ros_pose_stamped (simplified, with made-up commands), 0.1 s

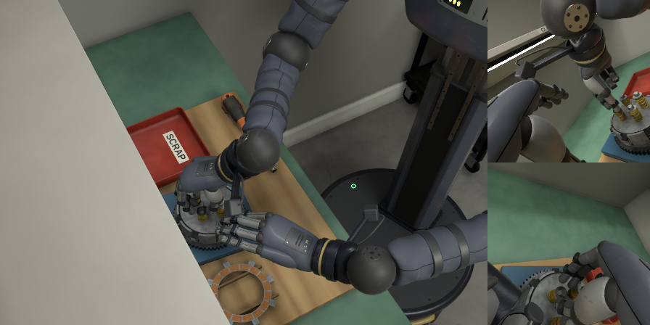R 591 -230 116, 1 0 -100, 44 -90 0, 18, tips 15 30 125, 24 63 125, 6 63 126, -10 41 66, -21 39 60. L 611 -90 184, 15 -60 -78, -19 76 -62, 96, tips 15 12 123, 21 -106 124, 4 -106 125, -13 -107 122, -28 -104 102. Base. Camera 999 203 1117, -44 -36 -82, -63 78 0
right_pose: {position: {x: 0.5914, y: -0.2304, z: 0.1158}, orientation: {x: -0.974, y: -0.224, z: -0.004, w: 0.001}}
right_gripper: {position: 0.0181}
right_thumb: {thumb_x: 0.0147, thumb_y: 0.0302, thumb_z: 0.1246}
right_index: {index_x: 0.0238, index_y: 0.0634, index_z: 0.1254}
right_middle: {middle_x: 0.0061, middle_y: 0.0632, middle_z: 0.1255}
right_ring: {ring_x: -0.0098, ring_y: 0.0405, ring_z: 0.0660}
right_little: {little_x: -0.0212, little_y: 0.0389, little_z: 0.0596}
left_pose: {position: {x: 0.6109, y: -0.0902, z: 0.1841}, orientation: {x: -0.116, y: 0.937, z: -0.327, w: 0.038}}
left_gripper: {position: 0.0960}
left_thumb: {thumb_x: 0.0151, thumb_y: 0.0120, thumb_z: 0.1231}
left_index: {index_x: 0.0211, index_y: -0.1057, index_z: 0.1242}
left_middle: {middle_x: 0.0040, middle_y: -0.1062, middle_z: 0.1253}
left_ring: {ring_x: -0.0125, ring_y: -0.1069, ring_z: 0.1215}
left_little: {little_x: -0.0281, little_y: -0.1044, little_z: 0.1022}
base: {forward: 0.0000, left: 0.0000, turn_left: 0.000}

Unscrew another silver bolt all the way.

right_pose: {position: {x: 0.5906, y: -0.2308, z: 0.1103}, orientation: {x: -0.975, y: -0.221, z: -0.001, w: 0.000}}
right_gripper: {position: 0.0080}
right_thumb: {thumb_x: 0.0147, thumb_y: 0.0357, thumb_z: 0.1246}
right_index: {index_x: 0.0238, index_y: 0.0587, index_z: 0.1253}
right_middle: {middle_x: 0.0061, middle_y: 0.0587, middle_z: 0.1255}
right_ring: {ring_x: -0.0098, ring_y: 0.0406, ring_z: 0.0662}
right_little: {little_x: -0.0210, little_y: 0.0389, little_z: 0.0596}
left_pose: {position: {x: 0.6103, y: -0.0911, z: 0.1844}, orientation: {x: -0.116, y: 0.937, z: -0.326, w: 0.038}}
base: {forward: 0.0002, left: -0.0001, turn_left: 0.000}
